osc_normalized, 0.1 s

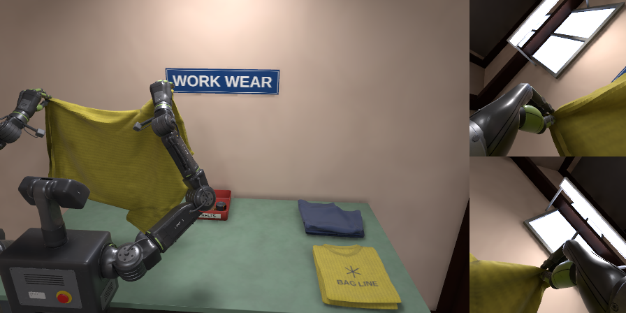R 487 -239 733, 100 1 -8, 7 31 95, 0, tips 15 38 125, 22 52 126, 3 50 126, -12 47 122, -28 49 110. L 489 238 693, 100 0 -9, -9 25 -96, 0, tips 15 -36 125, 21 -52 126, 1 -50 127, -13 -47 122, -27 -49 110. Base. Camera -814 -610 994, 92 7 -37, 7 -100 0

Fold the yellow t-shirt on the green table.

[-0.011, -0.001, 0.003, 0.000, 0.000, 0.000, 1.00, 0.000, 0.000, 0.000, 0.000, 0.000, 0.000, 0.000, 0.000, 0.000, 0.000, 0.000, 0.000, 0.000, 0.000, 0.000, -0.011, -0.001, 0.004, 0.000, 0.000, 0.000, 1.00, 0.000, 0.000, 0.000, 0.000, 0.000, 0.000, 0.000, 0.000, 0.000, 0.000, 0.000, 0.000, 0.000, 0.000, 0.000, -0.083, -0.023, 0.010]
